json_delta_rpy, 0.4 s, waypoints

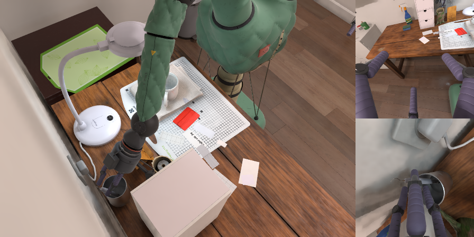R 319 -862 126, 9 -68 -73, -90 26 -35, 38. L 464 49 311, 22 -90 -36, -93 -31 19, 102. Camera 664 -863 960, -42 32 -85, 59 81 1

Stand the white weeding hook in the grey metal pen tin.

{"right": {"position": {"x": -15.3, "y": 59.6, "z": 69.6}, "rotation": {"roll": 0.0, "pitch": 0.1, "yaw": 0.1}, "grip": 0.44}, "left": {"position": {"x": -0.2, "y": 0.4, "z": 0.0}, "rotation": {"roll": -0.1, "pitch": 0.0, "yaw": 0.0}}}
